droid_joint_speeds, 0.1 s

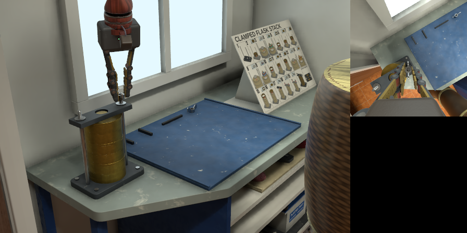R joints -26 24 35 83 -19 31 65, 620 244 233, 20 -8 -98, -39 -92 0, 18. Torso joints 445. Base. Camera -200 819 568, 68 -63 -38, -69 -73 -3

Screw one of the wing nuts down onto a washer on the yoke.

[0.00, 0.05, 0.02, -0.03, -0.03, -0.04, 0.03, 1.00, 0.000, 0.000, 0.000, 0.00]
